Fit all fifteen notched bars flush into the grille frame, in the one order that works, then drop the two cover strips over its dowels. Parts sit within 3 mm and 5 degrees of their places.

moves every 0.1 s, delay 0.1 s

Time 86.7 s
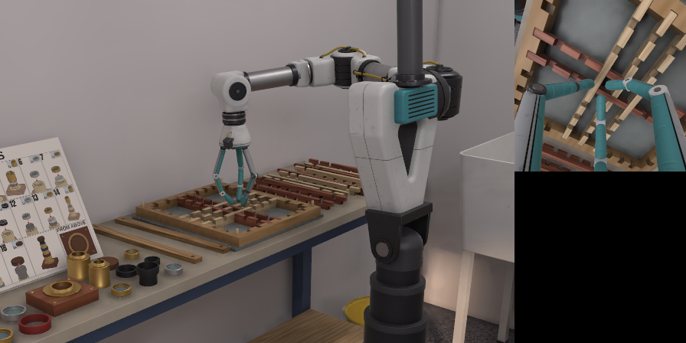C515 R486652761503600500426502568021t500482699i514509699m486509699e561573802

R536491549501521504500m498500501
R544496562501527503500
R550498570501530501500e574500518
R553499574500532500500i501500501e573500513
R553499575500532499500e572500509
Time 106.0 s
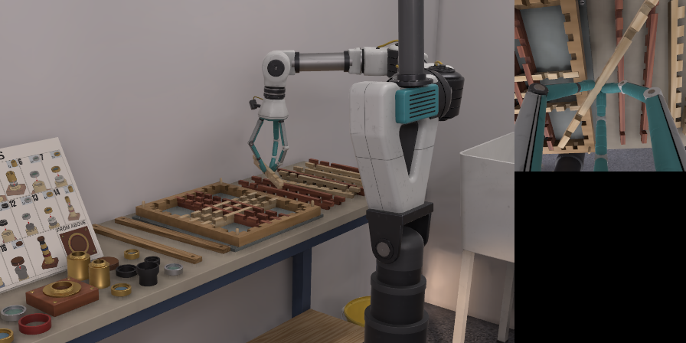C515 R500647803495600501599505513007t500485699i504505698m495505698e591570810

R427499442500549501500
R429500442500548501500
R434506446500545501500
R441512452500540501500
R454518463500532501500
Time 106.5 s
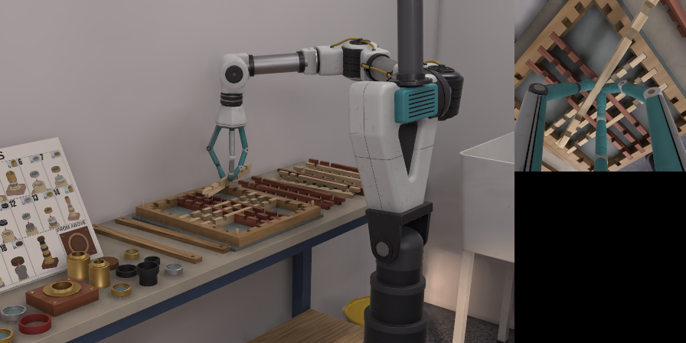C515 R473648782497600504588505453007t500485699i504505698m495505698e561569802

R468520473500523501500
R482515484
hold
hold
hold
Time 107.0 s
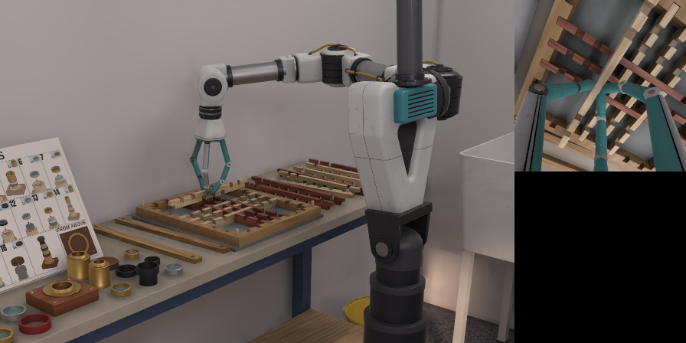C515 R464654775497600505577505436007t500485699i504505698m495505698e551572797

hold
R500502499500500499500
R500506499499500499500
R500510499i492491496m509493496
R500511499499500499500
R500510499
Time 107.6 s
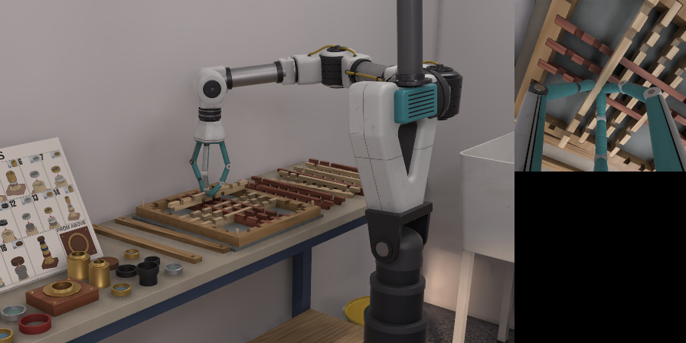C515 R464656775498600504577504436007t500485699i505505698m495505698e551574797

R500509498i491493495m508493496
R500508498
R501507498
R501506499
R501504499
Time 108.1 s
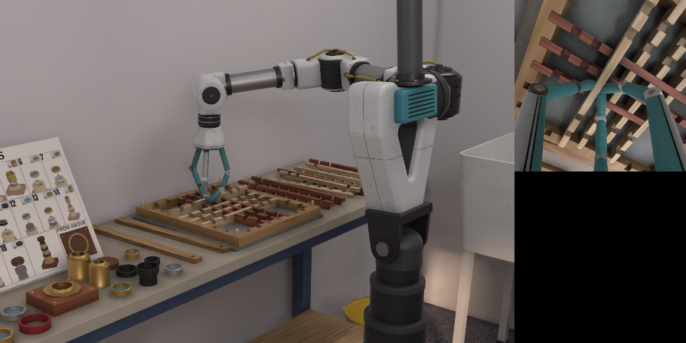C515 R464660775498600503577503436007t500485699i504505698m495505698e550576797

hold
R500500499
hold
hold
Rt500506498i496496498m504497498
Rt500499500i500500501m501500500
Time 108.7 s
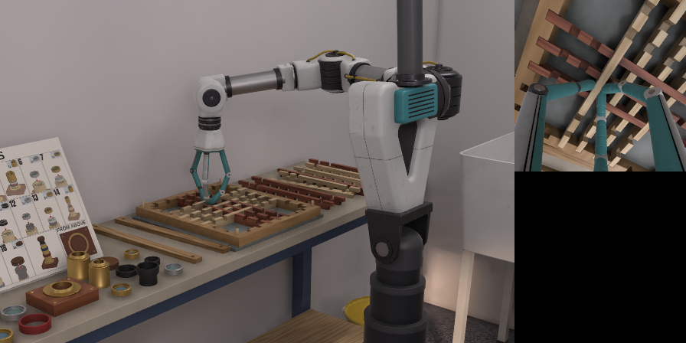C515 R464661775498600503577503436007t500485699i504505697m495505698e550576797

Ri501500500m499500500
Rt500499500i502501500m499500500
Rt500498500i502501500m498501500
Rt500497500i503501500m497501500
Ri504501500
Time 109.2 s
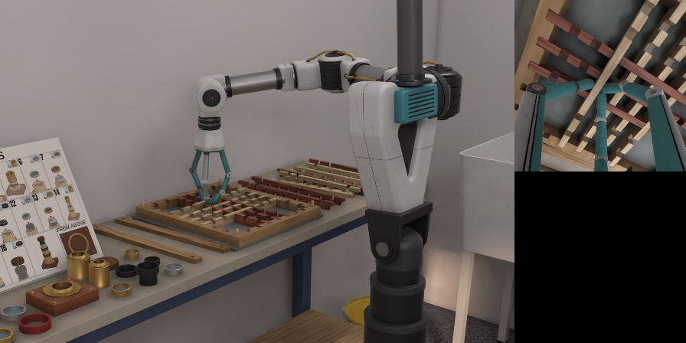C515 R464661775498600503577503436012t500481699i505506697m493507697e550576797

Rt500501500m497501500
R500498499t500503500i504501501
R500495499i504502502
R500490499i505502502m497501501
R500483499500500499500m499501501
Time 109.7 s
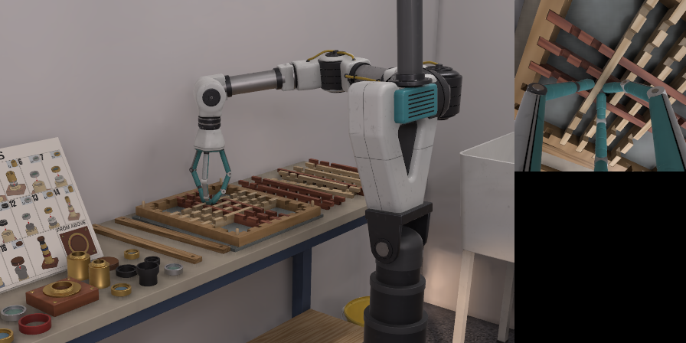C515 R464660775498600503577503436015t500483699i509508698m490507698e551576797

R503477501499501499500
R508473506498503499500t500499500i503501500m497501501
R519476516498508499500i504500501m496501501e520488511
R533483529498513499500m496501501e535491518
R547491541498519499500i502500501m497500501e548493523
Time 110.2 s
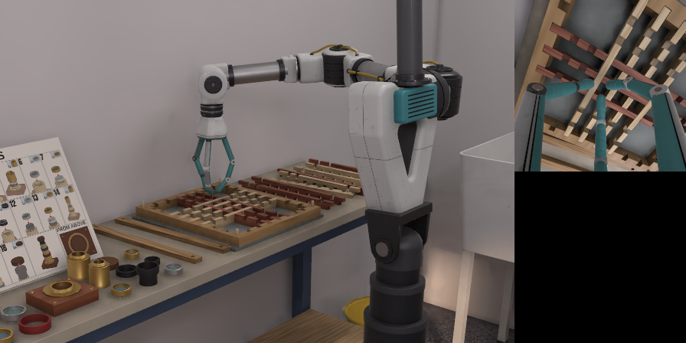C515 R469652779500600502573501431021t500482699i514509699m486509699e555571799

R558497551499524500500e561499526
R566498559499527500500i501500500m499500500e569499525
R569498562500528500500e575503522
R571498563500529500500e574502517
R571499562500529499500e572503512
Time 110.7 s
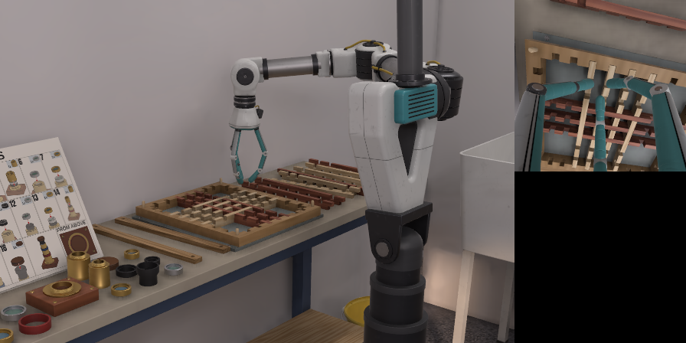C515 R493651802499600500545501411023t500482699i515509700m485509699e582571809

R571498563500529499500e571501507
R571498562500529499500
R571498563500529500500
R571498563500529500500
R571498563501529500500
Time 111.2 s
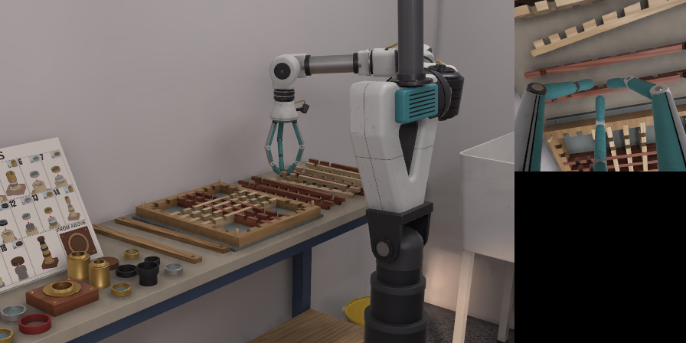C515 R523651829499600500504500400023t500482699i515509700m485509699e608572810

R571498563501529499500
R571498563501529499500
R571498563500529499500
R571498563500529500500e532503492
R571498563500529500500e525501493
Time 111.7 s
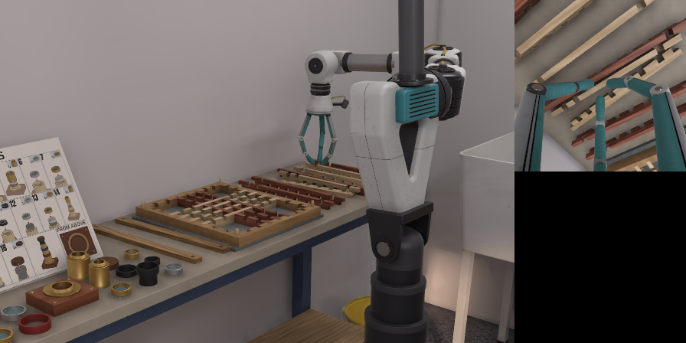C515 R548651852500600500469500405023t500482699i515509700m485509699e626573807

R569502560501528500500e517501496
R563508556501526499500
R552515546501521499500
R539520533501516499500
R525518520501510500500
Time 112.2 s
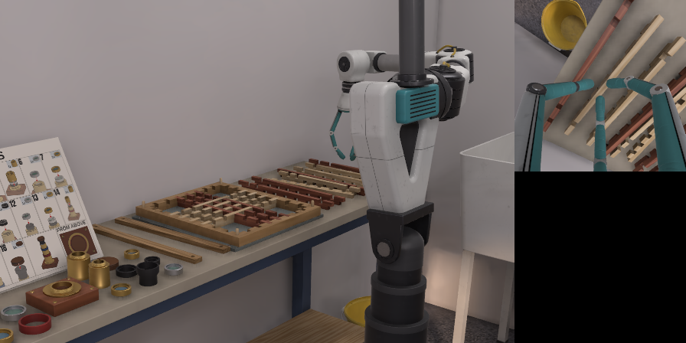C515 R571655873500600499440500420023t500482699i515509700m485509699e631575806

hold
R506504503
hold
hold
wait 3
R499498498
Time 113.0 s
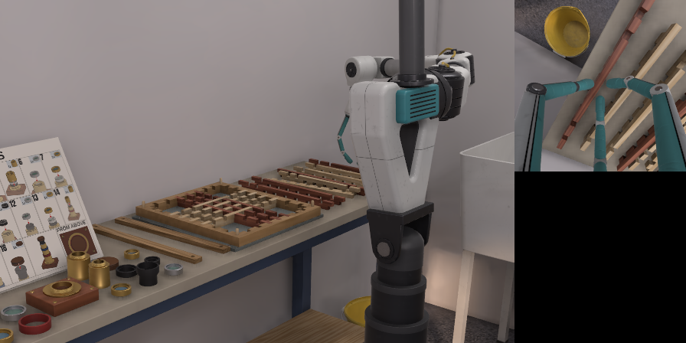C515 R575658876500600500436500423023t500482699i515509700m485509699e631576806

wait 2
R498503497
R498509497
R498512497
R499513498
R500510498
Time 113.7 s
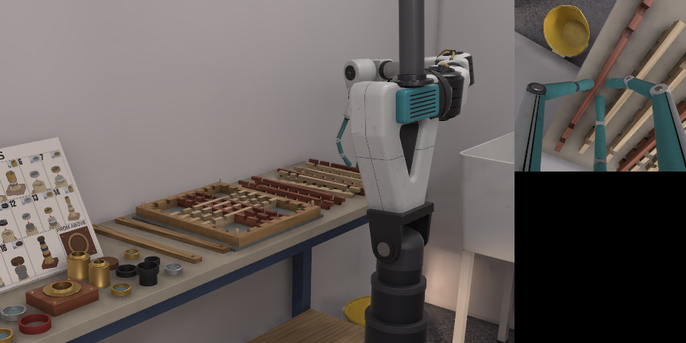C515 R574661876500600500436500423023t500482699i515509700m485509699e631577806

R500508498
R500505498
R500503498
hold
R500499498
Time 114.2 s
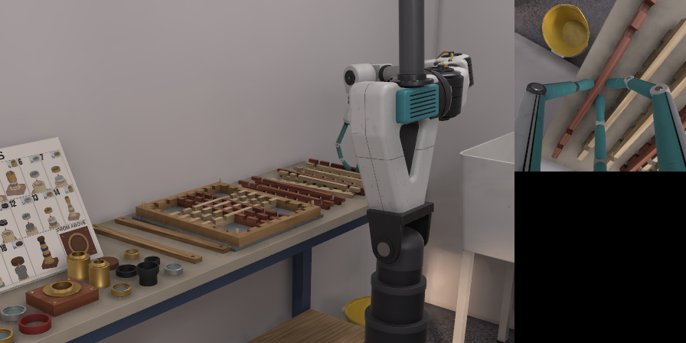C515 R574664876500600500436500423023t500482699i515509700m485509699e630577806

hold
Rt500505500i496498500m504498500
hold
Rt500505500i496498500m504498500
Rt500499500i495497500m500499500
hold
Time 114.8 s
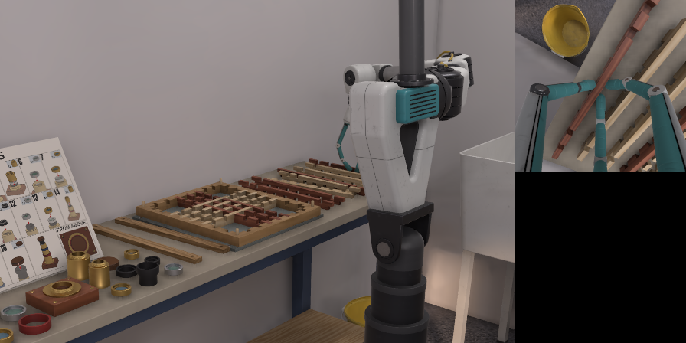C515 R574664876500600500436500423016t500485700i512508700m488508700e630577806

Ri495496500
Ri499498500
Rt500506498i495496497m506497498
Rt500511496i491494495m511494496
Rt500513496i487491494m514492495
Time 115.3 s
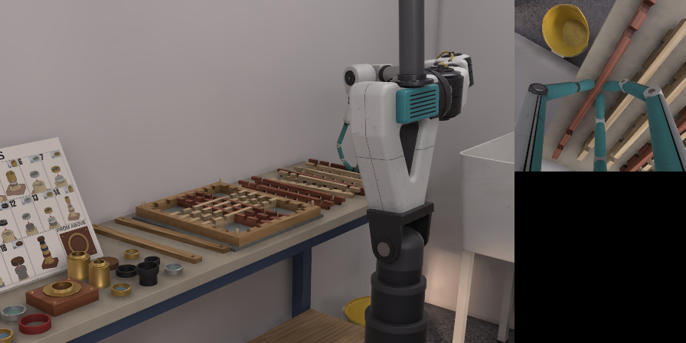C515 R574664876500600500436500423008t500485699i505506698m493506698e630577806

R500496498i489491495
R500494498m508493496
R500488498m507493497
R500482498i491491496
R500476498
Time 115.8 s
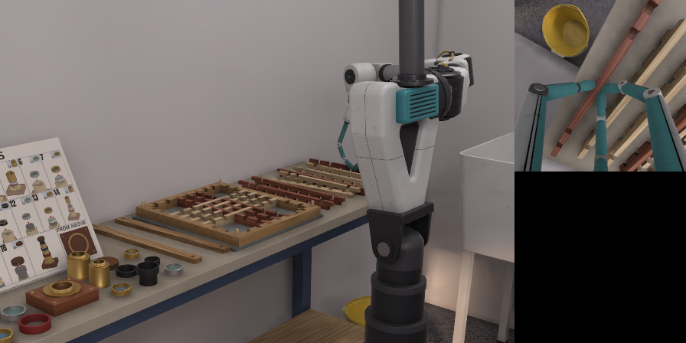C515 R574661876500600500436500423007t500485699i504505698m494505698e631577806

R500471498
R500469498
R500471499
R500477498
Ri492490495m507493496
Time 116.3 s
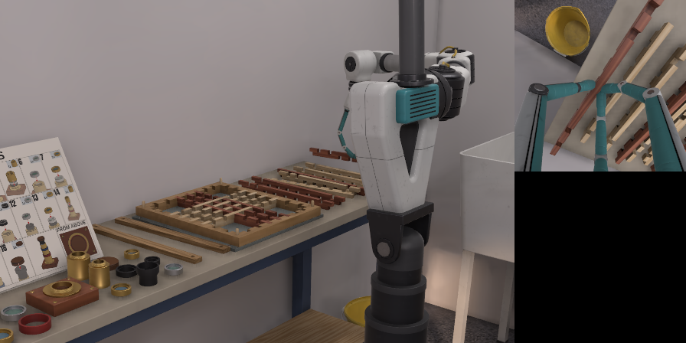C515 R574651876500600500436500423007t500485699i504505698m494505698e631574806

hold
hold
hold
R496492494501497500500
R490487487502492500500i493490496
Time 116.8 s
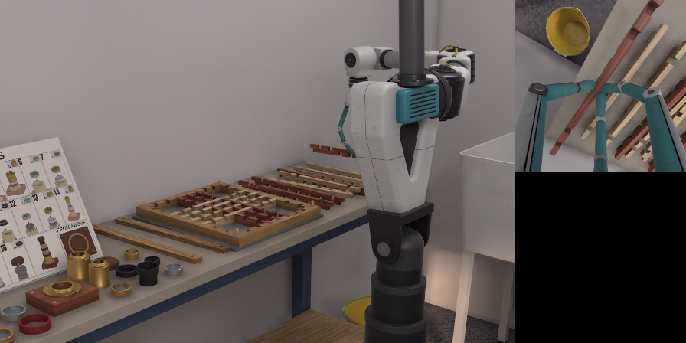C515 R573650875500600501437500422007t500485699i504505698m494505698e631574806

R479484474503482500500
R468486462503473500500
R457491450503464501500e505497498
R449495442503457501500t500512496i494490496m506493497e500497500
R444497437502453501500
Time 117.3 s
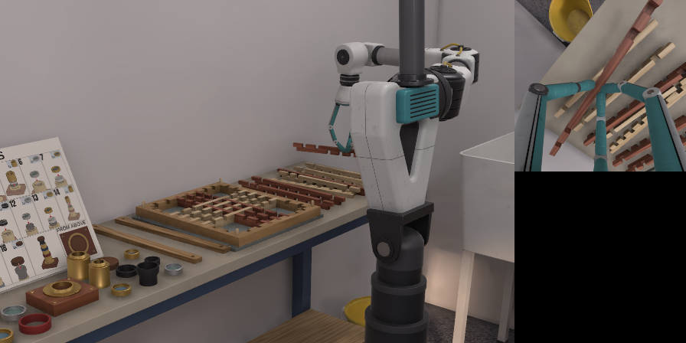C515 R559646860498600505473504404007t500485699i504505698m494505698e634572805

R442498434501452501500
R442499434500451500500
R442499435499451500500
R442499435499451500500e468496509
R442498435499451500500
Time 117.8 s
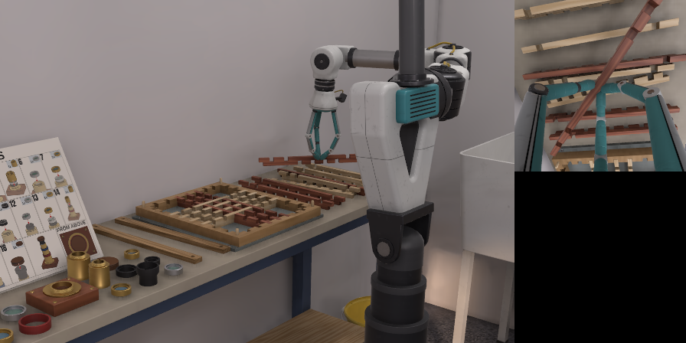C515 R539646837496600503532504405007t500485699i504505698m494505698e626572807

R442498435499452500500
R442498435499452500500
R442499435499452501500
R442499435499451501500
R442499435500451501500e445499503
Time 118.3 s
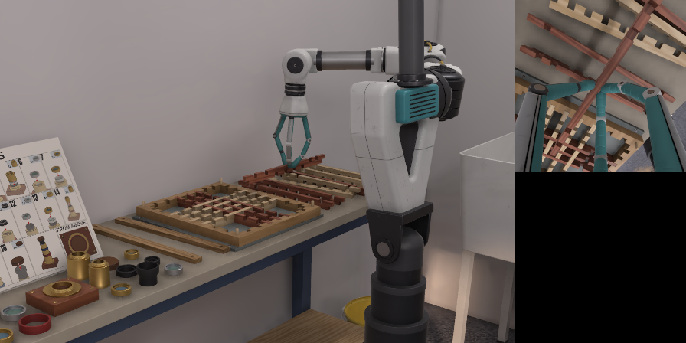C515 R516646813495600499583504444007t500485699i504505698m494505698e608570810

R442499435500451500500i494489496m505492497e440499500
R442499435500451500500e434497496
R441498435499451500500
R442499435499451500500
R442499435499452501500
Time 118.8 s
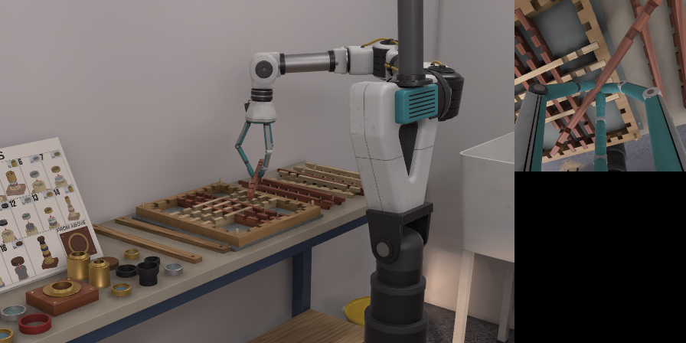C515 R493646788497600496600503507007t500485699i504504698m494504698e582569809

R441499435500452501500
R442500435500452501500
R446506439500455501500
R452513446500459501500i495489496e441509471
R463518458500469501500e456510476
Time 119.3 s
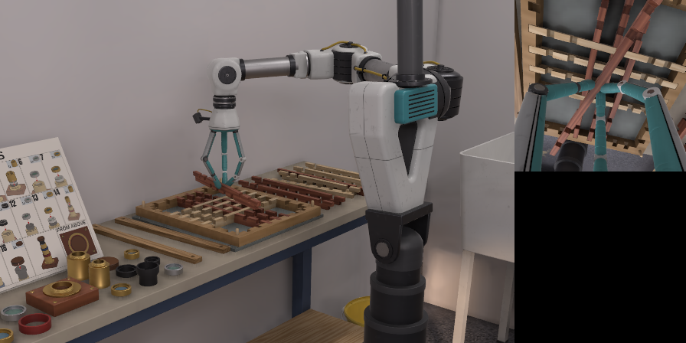C515 R469649762500600495573504568007t500484699i504504698m494504698e554572799

R475519470500478501500
R486514483500487501500
hold
R498502497t500513496m504493498
hold
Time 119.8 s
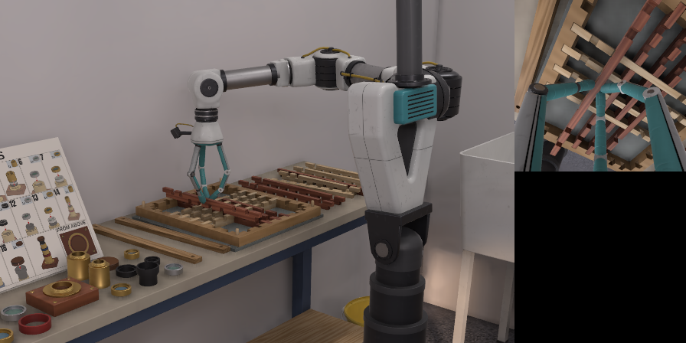C515 R464653757500600495562504578007t500484699i504504698m494504698e546574794

hold
hold
hold
Rt500513495i496489496
hold
R501499499
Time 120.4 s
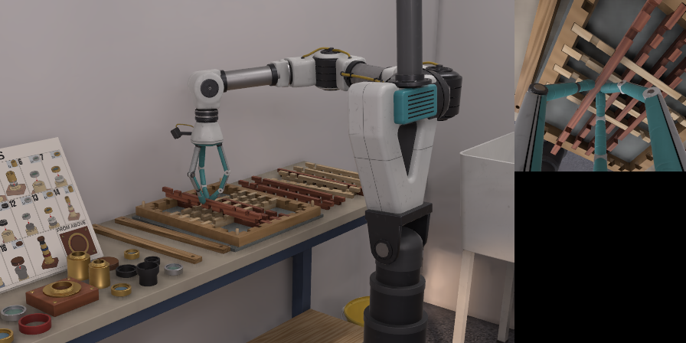C515 R464654757500600494562504578007t500484699i504504698m494504698e546574794

hold
hold
R501503500499501499500
R501506500498502498500
R501510500
R501511500498501499500
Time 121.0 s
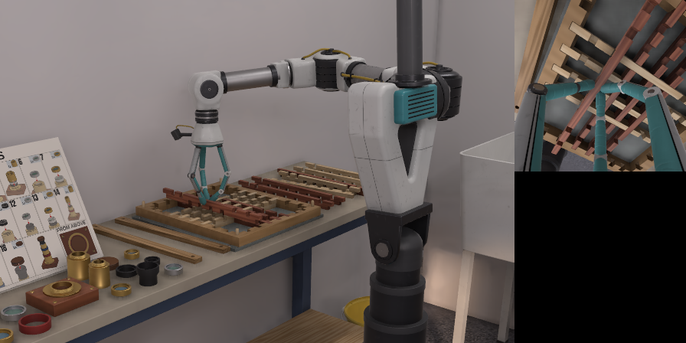C515 R465656757502600493563505577007t500484699i504504698m494504698e546575794

R501511499
R500510499
R500508499
R500507498
R500505498
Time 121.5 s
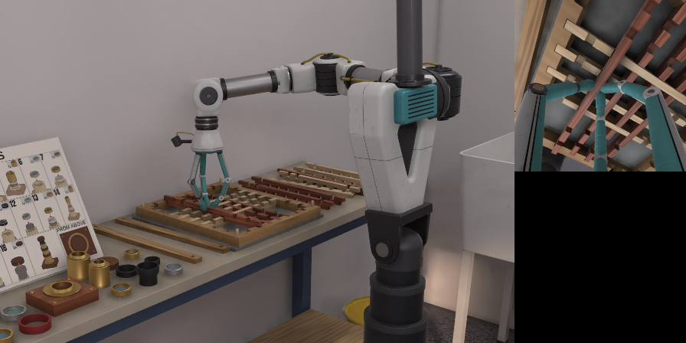C515 R465659757502600492563505577007t500484699i504504698m494504698e547578794

R500504498
hold
R500501499
hold
hold
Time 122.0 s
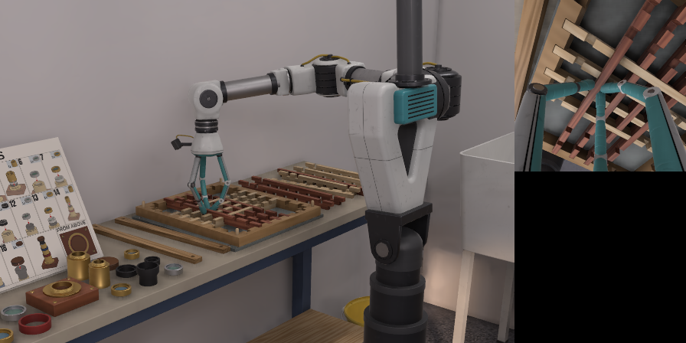C515 R465661757502600492563505577007t500484699i504504698m494504698e546579794

Ri496490498m503492498
Rt500510497i497492498m502494498
Rt500504499i499497499m501498499
Rt500499500i501500500m500501500
Rt500499500i502501500m499501500
Rt500499500m498501500
Rt500498500i503501500m498501500
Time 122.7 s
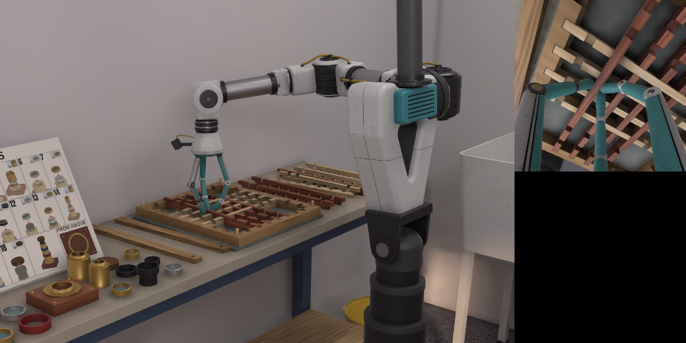C515 R465661757502600492563505577010t500482699i505505698m493505698e547579794

Ri504501500m498501500
Ri504502500
Rt500501499i504502501
R500496498t500503499
R500493498501500500500t500503500i504502502
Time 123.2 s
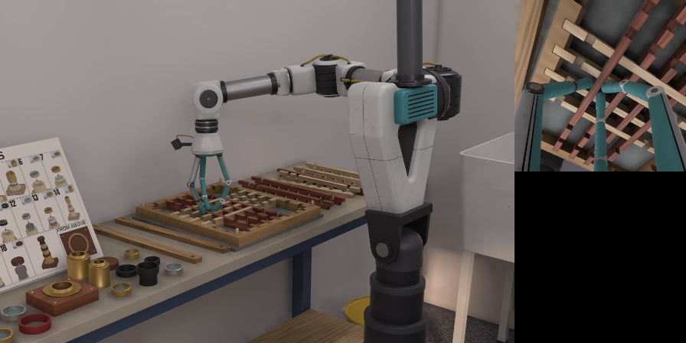C515 R465660757502600492563505577013t500482698i507506697m491506698e547579794

R500486498502500500500i504502502
R501480499503500501500i502500501
R505475503504500501500i504502500m496502501
R512474509505500501500t500499500i505502500m495502501
R524480522505500501500m495502501
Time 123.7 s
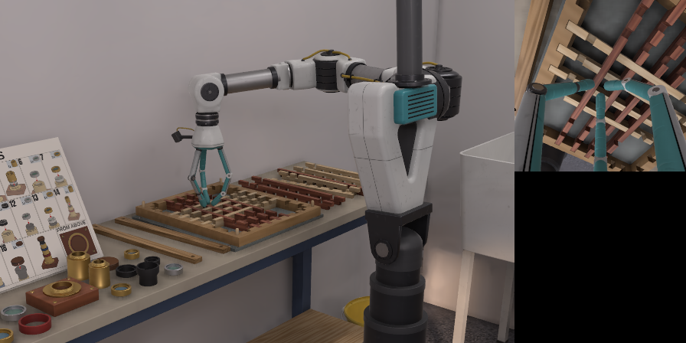C515 R467653759501600496563502577020t500483699i514509699m487508699e548574795

R536488535505500501500i503500501
R549494550i501500501
R557498559
R563499565e573498528
R564499566501501499500
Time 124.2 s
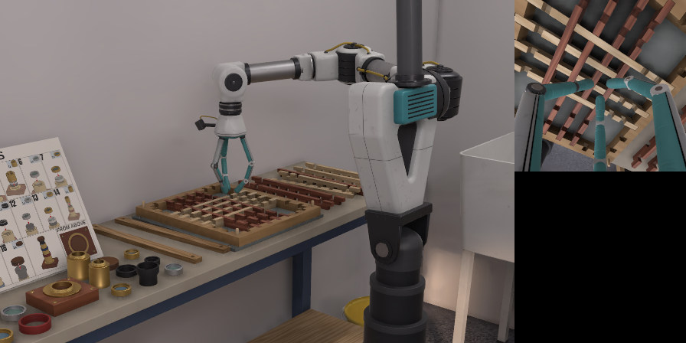C515 R486651780499600500563501577023t500482699i515509700m485509699e568572805

R565498567
R565498566
R565499566
R565499566
R565499567e568501500
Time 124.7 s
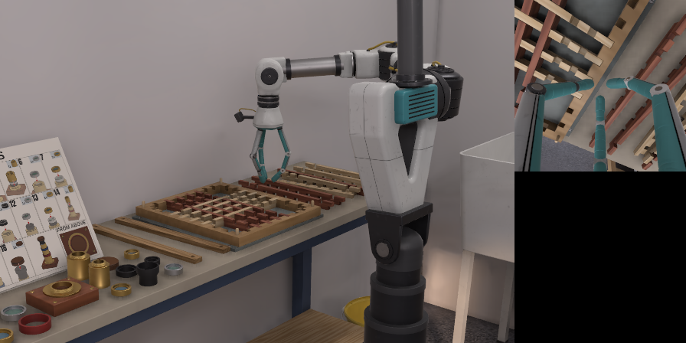C515 R509651804500600500564500577023t500482699i515509700m485509699e597572811

R565498567
R565498567500501500500
R564499566
R560506562
R553512555
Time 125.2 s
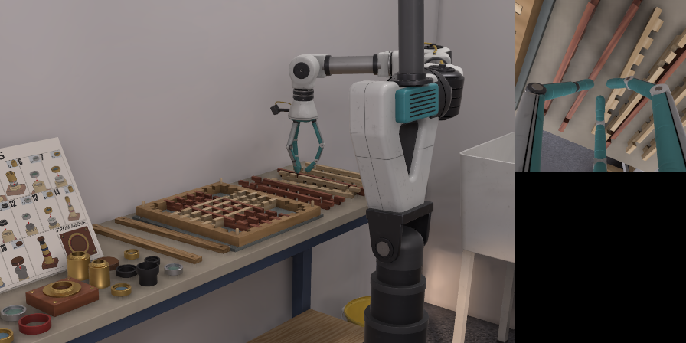C515 R536652832499600500564501576023t500482699i515509700m485509699e620573809

R541518542
R529519529
R517514515501500499500
R508508507
hold
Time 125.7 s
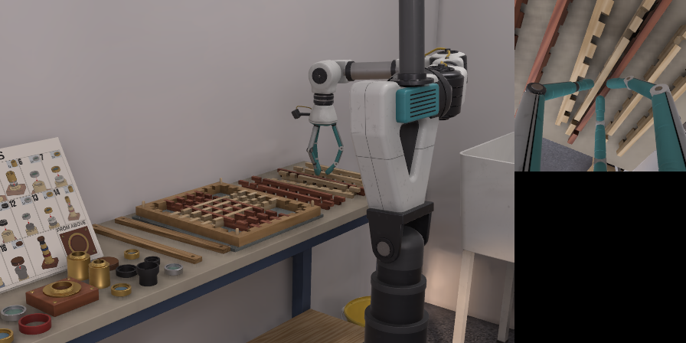C515 R545658842500600500565500576023t500482699i515509700m485509699e627576807

hold
hold
R500498498
hold
hold
R500498498
R499498498
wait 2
R500503498
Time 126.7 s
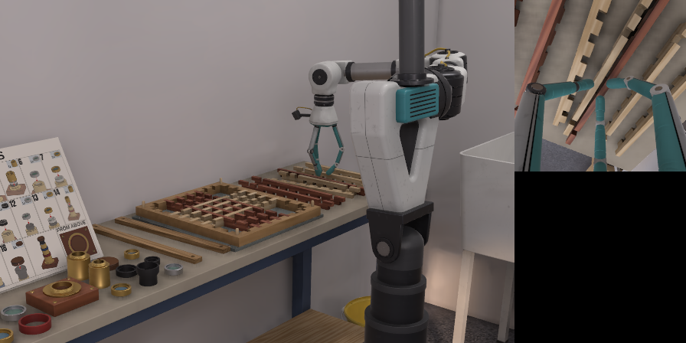C515 R545658842500600500565500576023t500482699i515509700m485509699e627576807

R500509498
R500513498
R500513499
R500511499
R500508499
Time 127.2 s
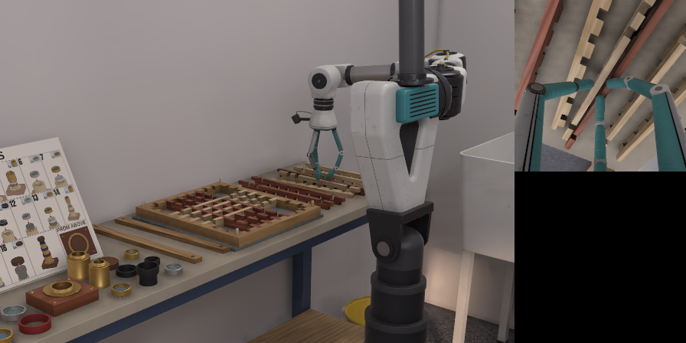C515 R545662842500600500565500576022t500482699i515509699m485509699e626577807

R500508498i501500501
Rt500502501i499499501m501500501
Rt500504500i498498501m502499501
R501508499499500500500t500504500i498498501
Rt500505500i497498501m503499501
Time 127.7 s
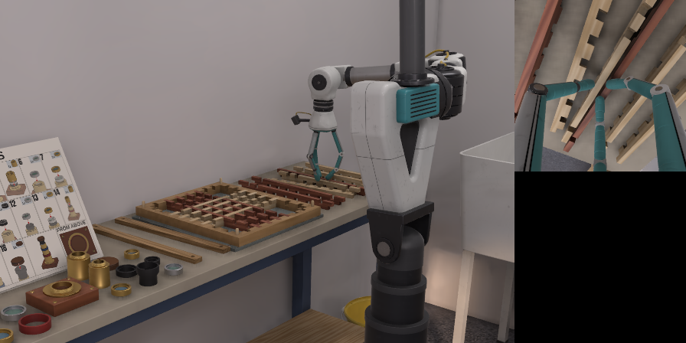C515 R545662842500600501565499576020t500486699i514508699m484508699e626577807

Rt500505500
Rt500505500i497498501
Rt500505500m499502501
Rt500505500i497498501
Rt500499500i496497501
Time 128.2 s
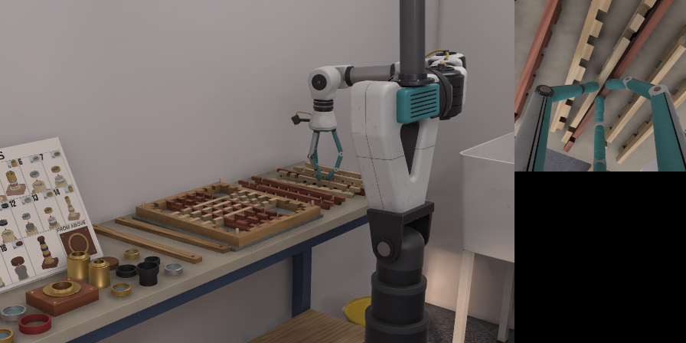C515 R545662843500600501565499576015t500493699i513508699m483508699e626577807

hold
Rm500502501
Ri496497500m500502501
hold
hold
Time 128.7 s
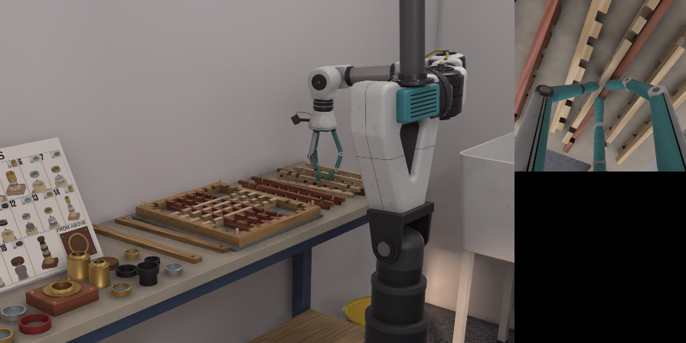C515 R545662843500600501565499576015t500491699i511507699m483508698e626577807

Ri497497501m499502501
hold
Ri498498501
Ri498498501
Ri497498501m497501502
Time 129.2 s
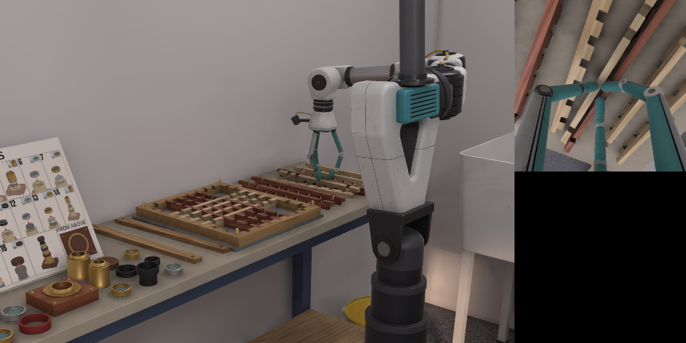C515 R545662842500600500565500576012t500490700i506505699m483510698e626577807

Rt500501500i497497500
Ri499499500m498501502
Rt500506498i495496497m503498500
Rt500509497i492495496m506496499
R502504499i491494496m506496499
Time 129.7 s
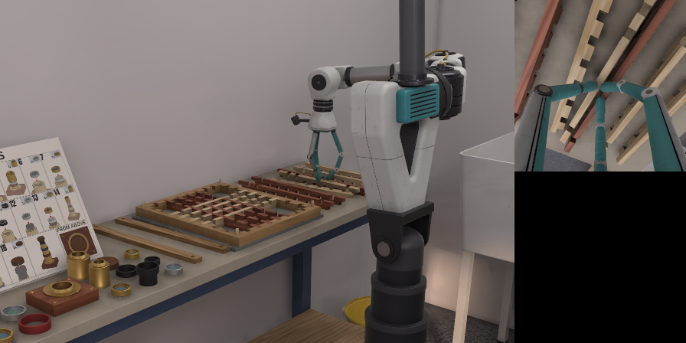C515 R545662842500600500565500576010t500490700i504504699m485509697e626577807

R502500499t500510497i491493496m507496499
R502492499t500510496i490492495m505496499
R502484499t500510496i490490495m505497499
R501475498e504492499
R500469498e503489499
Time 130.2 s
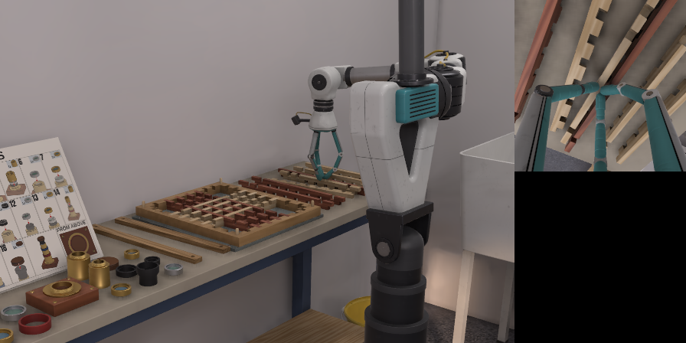C515 R545660842500600500565500576005t500492699i501506698m491506696e627576807

R500470498
R500473498
R500482498
hold
hold
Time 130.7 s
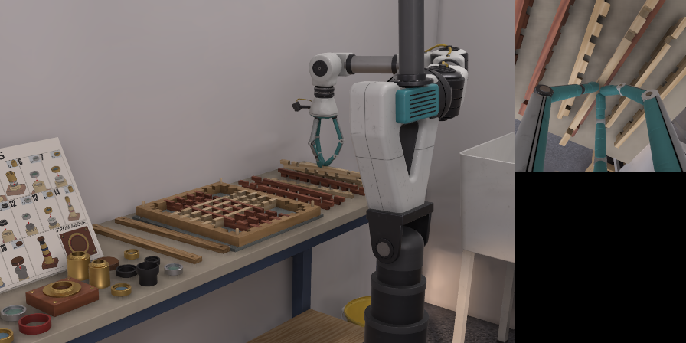C515 R545651842500600500565500576005t500492699i500506698m491506697e627573807

hold
R500498498
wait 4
R500499499
hold
hold
R500501499500500501500
R501504499499500502500
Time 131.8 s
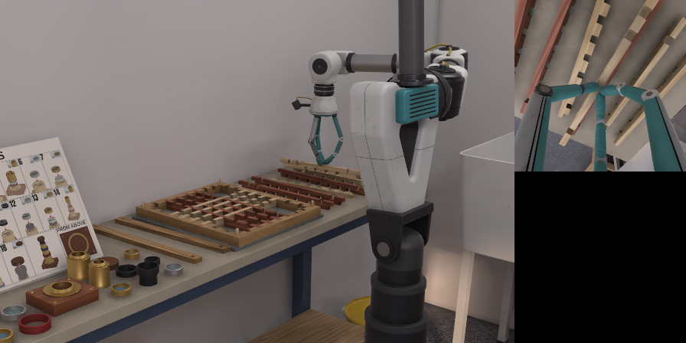C515 R545651842500600500565500576005t500492699i500506698m491506697e627573807

R501509499499500503500
R501514499498499505500
R501518499497499506500
R501519500497499507500
R501515500497499506500
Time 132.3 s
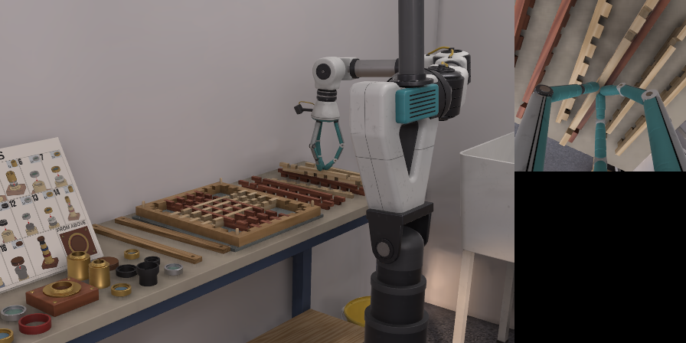C515 R545657842493600496564507577005t500492699i500506698m491506697e630576806

R501511500
R500508499499500503500
R500508498
R500508498
R500507498500500500500
